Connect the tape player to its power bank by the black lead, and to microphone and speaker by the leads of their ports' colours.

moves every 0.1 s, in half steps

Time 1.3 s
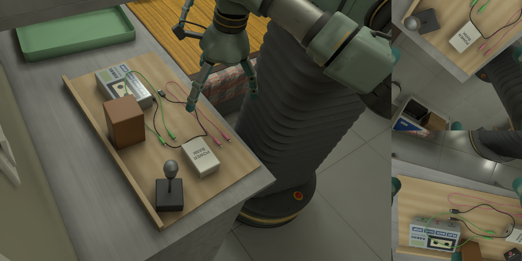C552 R517633470500600500531500405142t500418647i571541647m429541647e519588539 L523610365500600500469500595142t500582647i571459647m429459647e582565328

R503498501 L503498501
R503504501 L503504501
R503518501e499520498 L503516501e494520502
R503536501e499536498 L503536501e496538501
R502554499e499554498 L502554499e496556501
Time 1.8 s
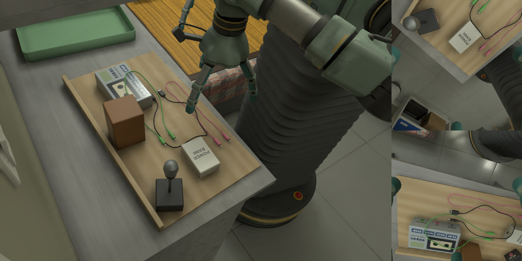C552 R517635471500600500531500405142t500418647i571541647m429541647e519590539 L523612365500600500469500595142t500582647i571459647m429459647e582567328

R502562499e499562498 L502564499e496564501
R502558499e499562496 L502558499e496562501
R502550499e499556496 L503552501e497556503
R503536501e499546496 L503536501e498546505
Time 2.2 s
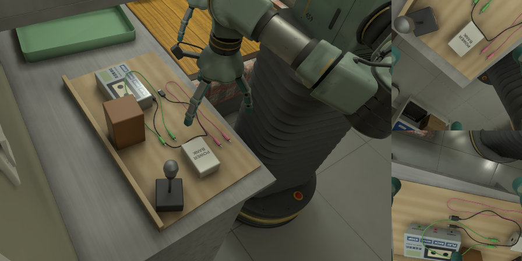C552 R517645470500600500531500405142t500418647i571541647m429541647e519600539 L523622365500600500469500595142t500582647i571459647m429459647e582576328

hold
L503506501
hold
hold
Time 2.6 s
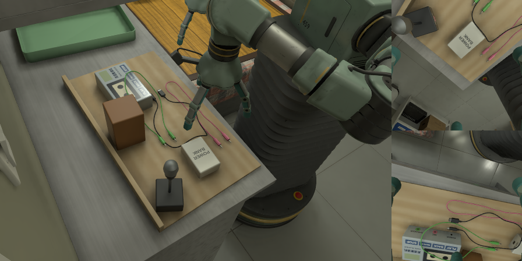C552 R517648471500600500532500405142t500418647i571541647m429541647e519603539 L523625365500600500469500595142t500582647i571459647m429459647e582580328

hold
L495530509t500493500i494503500m506503500
L484564519500502500500t500488500i489506500m511506500
L472602533500504500500t500488500i490506500m510506500
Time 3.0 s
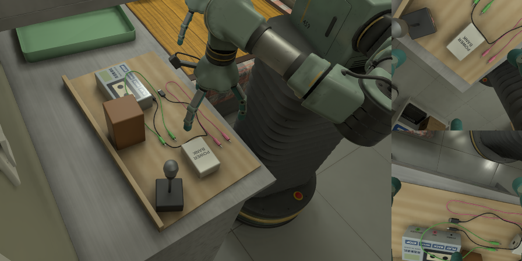C552 R517648471500600500531500405142t500418647i571541647m429541647e519603539 L522630367500600500469500595130t500573647i563463647m437463647e581582328

L461620543t500497501i495503502m505503502
L445616561500504500500t500485503i479512503m521512503
L428596578500504500500t500501500i499501500m501501500
L412564593501506502500t500501498
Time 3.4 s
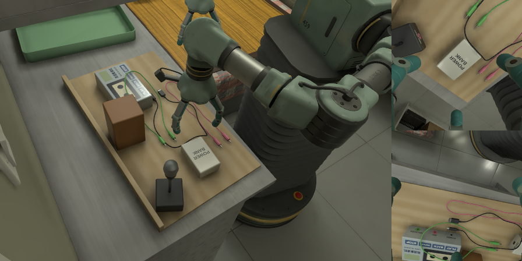C552 R517648470500600500531500405142t500418647i571541647m429541647e519603539 L513648376501600500471500596108t500565649i552470649m448470649e572593334

L402534606t500501499i500500499m500500499
L396514611501506502500t500483501i479512499m521512499
L395504613t500500499i503498499m497498499e411510643
L404500603499504503500
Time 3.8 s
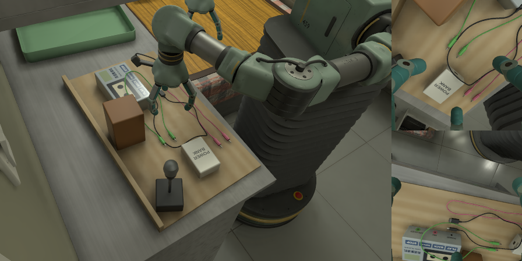C552 R517648471500600500531500405142t500418647i571541647m429541647e519603539 L498651391501600500474500596091t500558648i544474648m456474648e557595352

L419498588t500511498
L448498558499502503500
hold
L493496509
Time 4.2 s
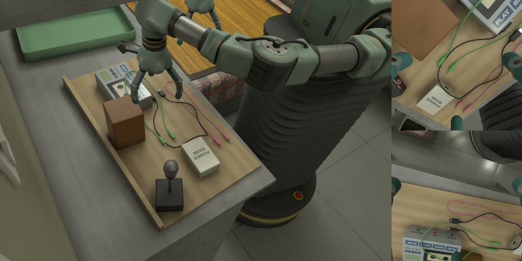C552 R517648471500600500531500405142t500418647i571541647m429541647e519603539 L487651402500600500475501597121t500569646i559466647m441466647e550595369

hold
hold
hold
hold
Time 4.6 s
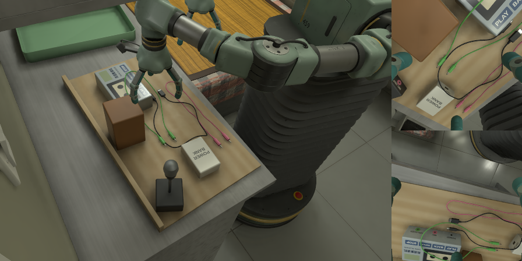C552 R517648471500600500531500405142t500418647i571541647m429541647e519603539 L487651402500600500475500597121t500569646i559466647m441466647e550595369

hold
R504498499 L506496498
hold
hold
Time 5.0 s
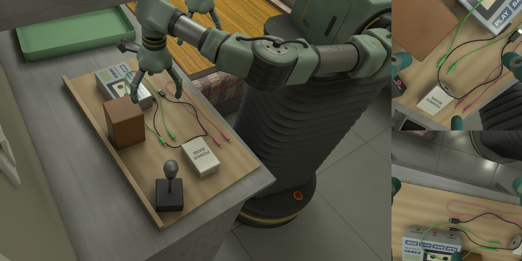C552 R517648471500600500531500405142t500418647i571541647m429541647e519603539 L487651402500600500475500597121t500569646i559466647m441466647e550595369

L506496498
hold
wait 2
B502497503
B508488510
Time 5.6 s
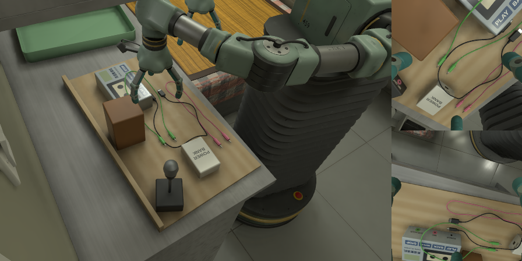C552 R517648471500600500532500405142t500418647i571541647m429541647e518603539 L487651402500600500475500597121t500569646i559466647m441466647e550595369

B516476522
B525465532
B531456540
B535451544
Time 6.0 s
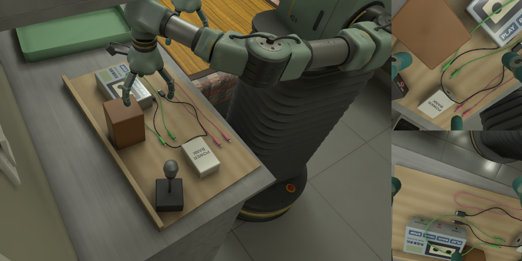C552 R503648470500600500540500408142t500418647i571541647m429541647e499603539 L479651400500600500467500594121t500569646i559466647m441466647e544595373

B536450546
L506494500 B534453544
B529460538
B522469529
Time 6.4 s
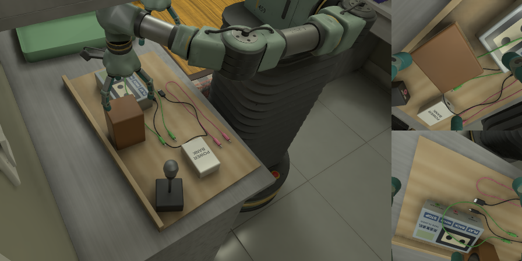C552 R483648469501600500550499413142t500418647i571541647m429541647e469603535 L467651396500600499456501590121t500569646i559466647m441466647e535595375

B513481518
hold
hold
hold
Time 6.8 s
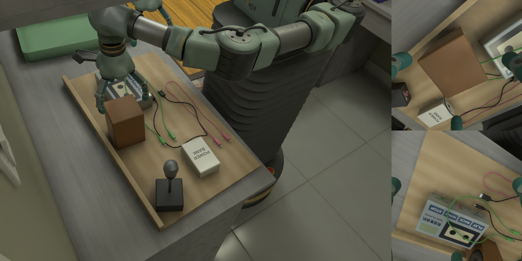C552 R476648467501600500554500416142t500418647i571541647m429541647e462603534 L464651394500600500452500588121t500569646i559466647m441466647e534595375

hold
hold
hold
hold
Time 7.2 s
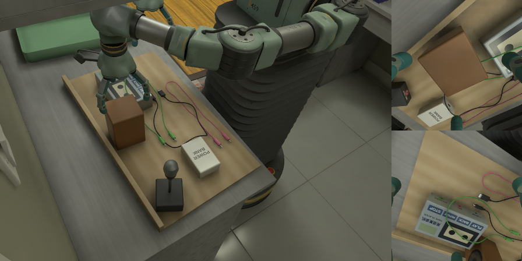C552 R477648467500600500553500415142t500418647i571541647m429541647e462603534 L464651394500600500452500588121t500569646i559466647m441466647e533595377

hold
hold
hold
hold
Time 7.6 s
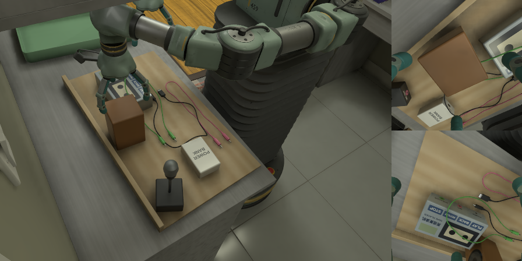C552 R477648467500600500553500415142t500418647i571541647m429541647e462603534 L465651394500600500452500588121t500569646i559466647m441466647e533595376

hold
Rt500502500i497498500m503498500
Rt500505500i493496501m507496501
Rt500524506i477487506m523487506
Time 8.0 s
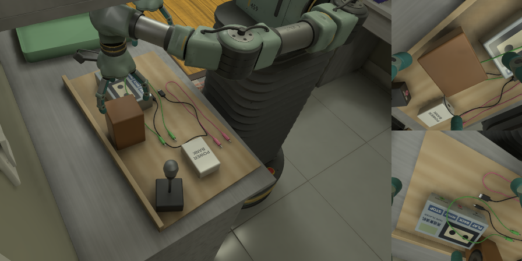C552 R477648467500600500553500415141t500420647i568539647m432539647e462603534 L464651394500600500452500588121t500569646i559466647m441466647e533595376

Rt500534507i477487505m523487505
Rt500534505i477487503m523487503
Rt500538498i477487500m523487500
Rt500540491i477487498m523487498
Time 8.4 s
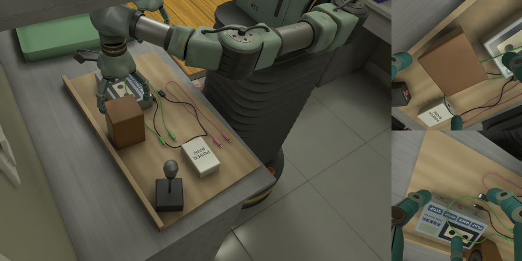C552 R477648467500600500553500415083t500454653i544526652m456526652e462603534 L464651394500600500452500588121t500569646i559466647m441466647e533595376

Rt500539485i478487496m522487496
Rt500536479i480488496m520488496
Rt500531473i486492496m514492496
Rt500525475
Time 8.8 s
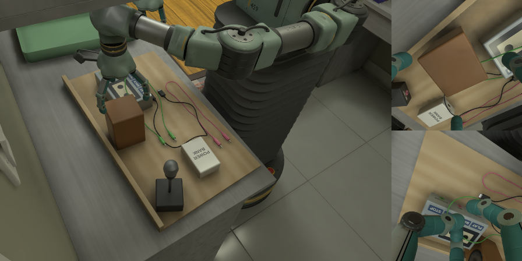C552 R477648467500600500553500415016t500507631i517510648m483510648e462603534 L464651394500600500452500588121t500569646i559466647m441466647e533595376

Rt500520478
Rt500513484
Rt500507487
Rt500502491
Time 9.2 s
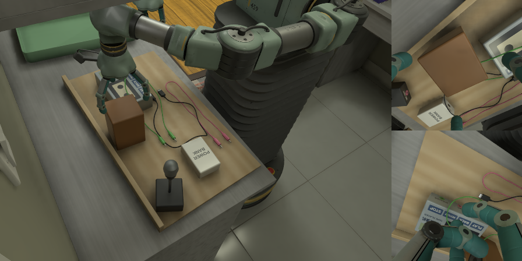C552 R477648467500600500553500415023t500527609i514508646m486508646e462603534 L464651394500600500452500588121t500569646i559466647m441466647e533595376

Rt500500494
R504496500t500499495
R506494500
hold
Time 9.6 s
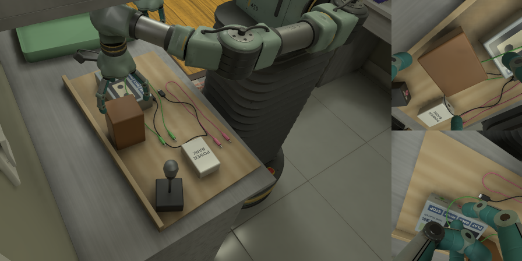C552 R477648467500600500553500415024t500528600i514508646m486508646e462603534 L464651394500600500452500588121t500569646i559466647m441466647e533595376

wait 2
Rt500500501
Rt500501501
Rt500501501
R501506493499488503500t500501501
R501522480497466508500t500500502
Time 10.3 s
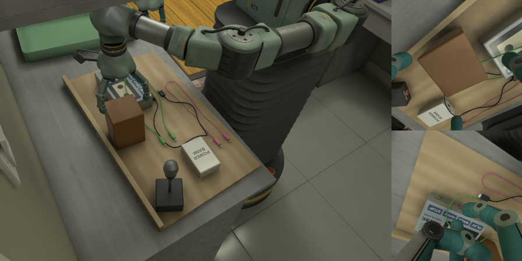C552 R477648467500600500554500416024t500528600i514508646m486508646e462603534 L464651394500600500452500588121t500569646i559466647m441466647e533595376

R498538468494442511500t500500502
R497550460493426516500
R495554457494420517500
R495554457495418519500
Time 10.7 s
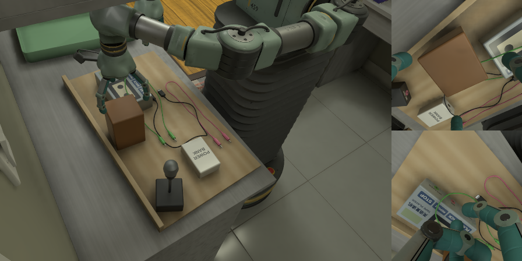C552 R476655462494600496579502439024t500528602i514508646m486508646e462605531 L464651394500600500452500588121t500569646i559466647m441466647e533595376

R495554457496418521500
R495556457498418522500
R494556457499418524500
R494556459502420525500
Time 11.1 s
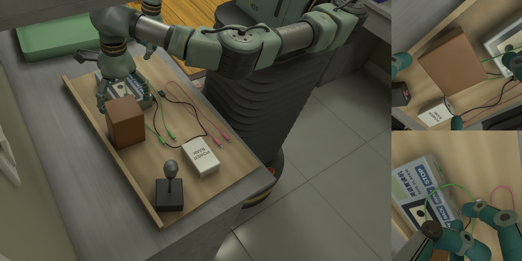C552 R475664455486598490597512479024t500528603i514508646m486508646e461608527 L464651394500600500452500588121t500569646i559466647m441466647e533595376

R495556461502420527500 L505508496
R497558465504420526500 L507532491
R498560468507420527500 L508560488
R500562472509420529500 L507584491
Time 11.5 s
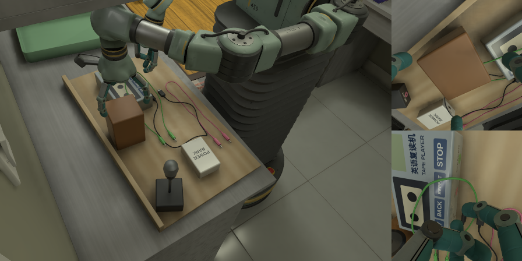C552 R473673449478596484594525521024t500528602i514508646m486508646e461610523 L465654393500600500452500588121t500569646i559466647m441466647e534597376

R500564478509428527500 L504590494
R500570485507444523500 L504578499
R501562491504464516500 L504556499
R502542495 L504532500
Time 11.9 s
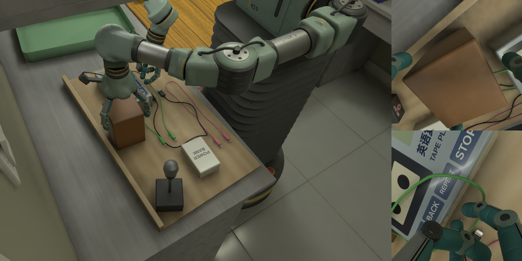C552 R473683446472594480579534550024t500528603i514508646m486508646e462614521 L465666392500600500452500588121t500569646i559466647m441466647e534605375

R504520499501492504500
hold
hold
R502498499
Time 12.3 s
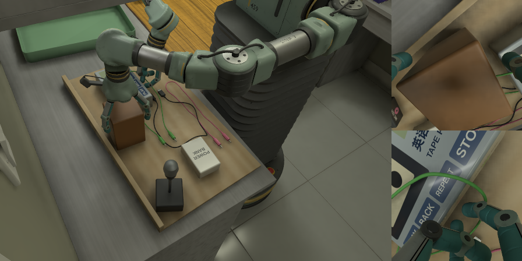C552 R473687446471593479575536555024t500528602i514508646m486508646e462616520 L465670392500600500452500588121t500569646i559466647m441466647e534607375

R502498499
R499498496 Lt500490500i494503499m506503499
R493498492 Lt500486500i491505499m509505499
R484496487 Li490506500m510506500
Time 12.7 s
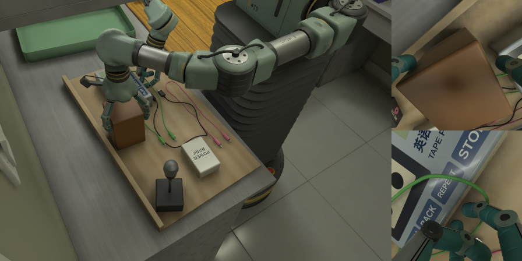C552 R472687445471593479575536555024t500528602i514508646m486508646e462616520 L465670392500600500452500588106t500559647i554469646m445468646e534607375

R480496482 Li489506500m499500500
R477496481 Lt500497500i500500501m499499500
R475496480i499499500 Lt500497500i500499500
R478496483i499496500m500496500 Lt500495500
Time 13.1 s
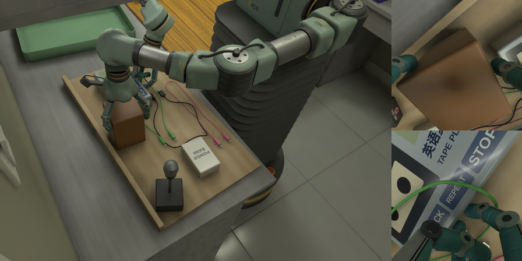C552 R469687443472594480576535555027t500528603i514513647m487512647e462615519 L465669392500600500452500588104t500554646i554469647m444468646e534607375

R487494490i498491500m500492500 Lt500494500
R494492496i498485499m500487500 Lt500493500i482510500m518510501
Ri499481497m501483498 Lt500480497i462522494m537522495
Ri500481495m502483496 Lt500466492i448531484m552530485
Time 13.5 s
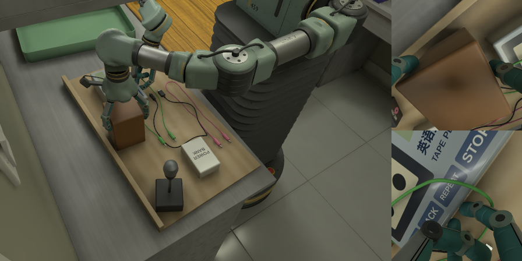C552 R468687442472594480576535555021t500528602i513503647m486502647e462615518 L465669392500600500452500588098t500551647i552471646m447472647e534607376

Lt500466491i449528484m551527485
Lm550525485
Li450526484
R499494498
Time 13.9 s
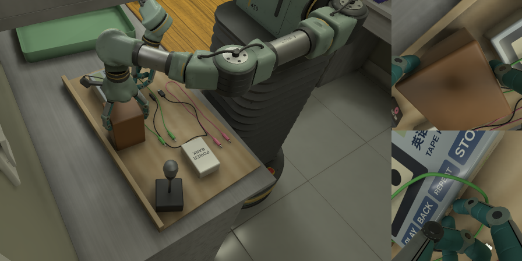C552 R468686442472594479576535555022t500528603i513495645m487495645e462615519 L465669392500600500452500588096t500550646i552472647m448472647e534607375

Lm550525485
Ri500516502m500517502
Ri504522503m496522502
Ri504522503m497521502
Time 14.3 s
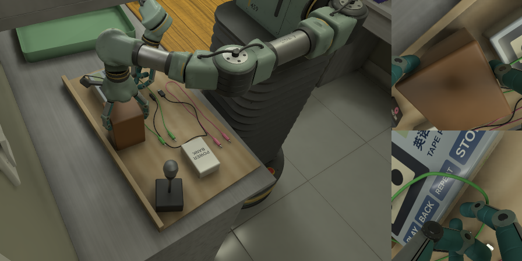C552 R468686442471593479575536555025t500528603i514510647m487510646e462615519 L465669392500600500452500588096t500550646i552472647m448472647e534606375

R507490501i501507501m499506501e499492496 L504490500
R516476502t500500499i499497500m501497500e498484494 L504476500
R524466501499510498500t500500498i498493499m501494500e497476486 L504456500500502500500
R529464497500526496500t500500499m501495500e498482473 L502432499500508500500
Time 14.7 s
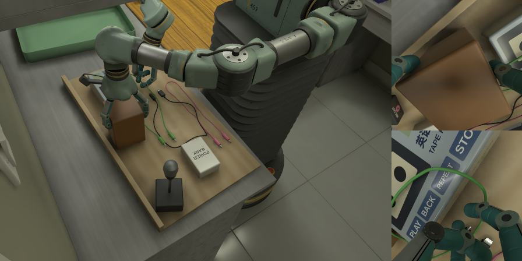C552 R470683442471594480577535553026t500528601i514510647m486510647e461613518 L465667392500600500453500588096t500550646i552472647m448472647e534605375

R530470494501542493500 L502426499500520500500m551524485
R531478492503552490500 L500434500500540500500
R533484491504558490500t500500501i499499500 L499456498500558500500
R533488491503560492500 L497474497501568502500
